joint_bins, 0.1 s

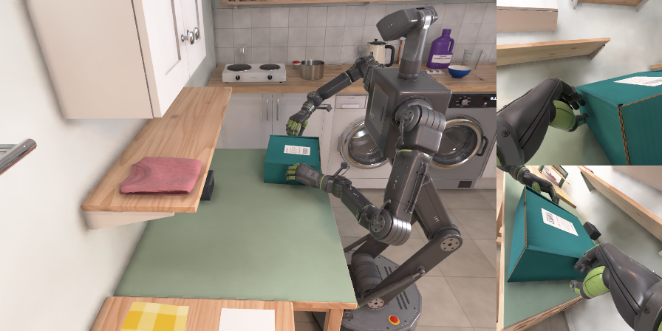R joints 101 100 -133 109 152 -32 -96, 347 -356 901, 23 27 -93, 58 73 35, 21, tips 15 29 124, 20 65 126, 4 65 125, -13 66 122, -28 67 109. L joints 21 37 -79 115 -67 -42 123, 382 -32 885, 50 -65 -58, -71 7 -70, 14, tips 15 -32 124, 21 -61 126, 4 -61 125, -12 -62 121, -28 -64 109. Torso joints 459. Base. Camera 498 1143 1625, 5 -86 -51, -100 -5 -3

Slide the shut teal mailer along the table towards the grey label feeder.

129 126 128 125 130 126 127 65 128 128 128 128 128 128 128 128 128 128 128 128 128 128 128 127 125 128 127 129 125 126 40 128 128 128 128 128 128 128 128 128 128 128 128 128 128 128 128 128 128 128
